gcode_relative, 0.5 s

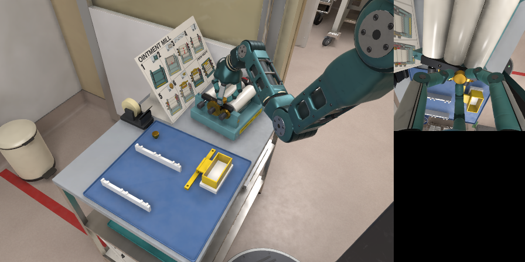R 561 7 160, 4 9 -100, -96 -26 -6, 25, tips 0 -21 151, 19 11 151, -18 10 151. Base. Camera -151 412 825, 64 -27 -72, -39 -92 0

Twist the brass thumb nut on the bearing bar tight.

G91 G1 X-0.9 Y0.2 Z-0.2 A-3.9 B-2.5 C53.3 S24.3
M100 (thumb) 0.0 1.0 -1.0
